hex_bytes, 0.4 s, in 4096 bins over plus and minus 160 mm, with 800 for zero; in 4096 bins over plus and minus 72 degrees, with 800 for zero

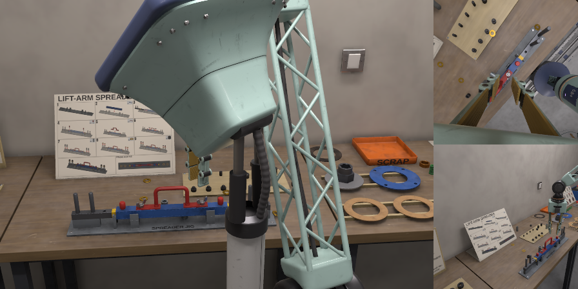R -57 713 1317, -1 100 0, 58 1 -82, 37. Base. Camera 869, 0 42 91, 100 0 0

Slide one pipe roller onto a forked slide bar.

61B4D471E7FF8064D6CA0800800800
